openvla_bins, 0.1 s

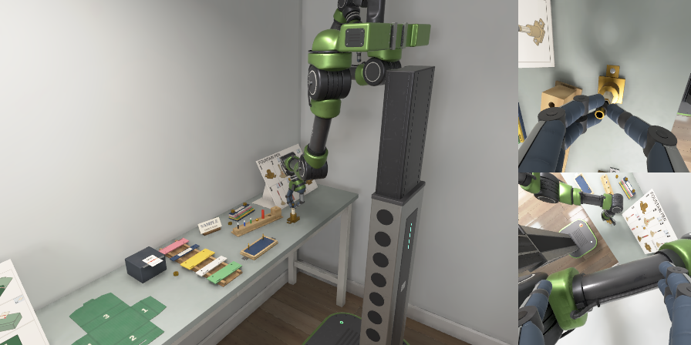R 402 -518 1638, -10 93 35, -39 -36 85, 126, tips 0 -75 146, 12 74 147, -12 74 147. L 179 167 1880, -11 89 45, 76 37 -53, 2, tips 0 10 145, 12 -9 147, -12 -10 146. Base. Camera 1723, -3 -94 -35

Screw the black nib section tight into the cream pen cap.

128 128 128 128 128 128 255 128 128 128 128 128 128 128 128 128 127 128 128 129 166 141 0 128 128 128 128 128 128 128 128 128 128 128 128
